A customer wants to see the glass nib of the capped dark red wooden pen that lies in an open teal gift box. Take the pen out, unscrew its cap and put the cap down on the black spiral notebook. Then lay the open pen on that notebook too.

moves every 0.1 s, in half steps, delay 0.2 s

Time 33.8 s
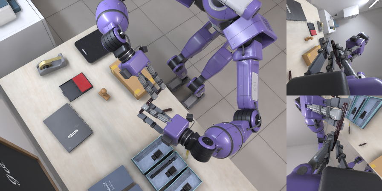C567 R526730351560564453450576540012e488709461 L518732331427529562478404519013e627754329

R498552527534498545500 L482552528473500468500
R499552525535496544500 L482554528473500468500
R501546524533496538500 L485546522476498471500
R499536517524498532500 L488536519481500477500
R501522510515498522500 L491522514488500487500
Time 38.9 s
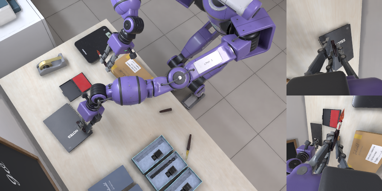C567 R475774404452583471569556546012e485700500 L447805334463587468432451446013e552747373

L500514500
R500500500 L500512500
L500508500
L500506500
L500502500
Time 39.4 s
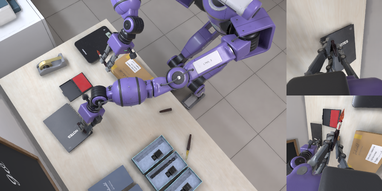C567 R475774403452583471569556546012e485700500 L447810334463587468432451446013e551750374

hold
hold
L500502500500500500510
L500502500500500500505
hold
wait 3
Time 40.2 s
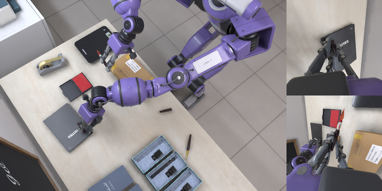C567 R475774404452583471569556546012e485700500 L447810334463587468432451446013e551750374

L500502500
L501500501
R497502494 L504492504
R485504478 L510480507
R472510458 L517466506
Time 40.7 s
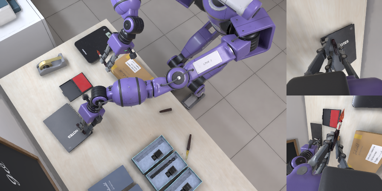C567 R475774403452583471569556546012e485700500 L447810334463587468432451446018e552750373

R457516436 L534454495e542490436
R449520422 L553444481
R446520416e500514424 L575442457
R445522417e503518424 L587446441
R443524416e504528422 L590450427
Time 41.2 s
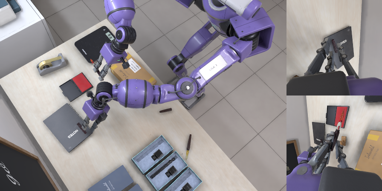C567 R464778388453583472570555546012e484703484 L456798333462587467432450446018e566749354

R445528417e507534420 L589456422
R445528417e511536418 L589460419
R446530419e514544421 L590464418
R446534419e521548417 L589464417
R446540422 L583468419
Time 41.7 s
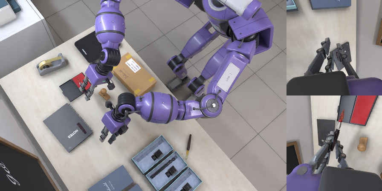C567 R449785365453583472570555546012e487712462 L481786313462587467432450446018e589745337

R447546423 L572476430
R451546428 L556476442
R464550446 L540486460
R476544465 L528492474
R485536481 L513496488
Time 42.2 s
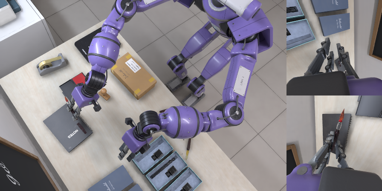C567 R435797345453584472570555546012e498731437 L500779294462587468432451446018e604742331

R493524493
R499512499
hold
R500500500
L501500499
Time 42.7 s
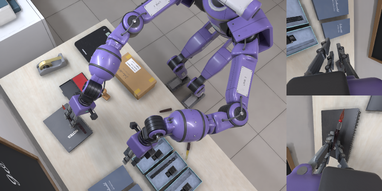C567 R433804342452583471569556546012e502737432 L502778292463587468432451446018e606742330

R499504501
R499514501 L500500500
R497522503
R497522503
R499518501
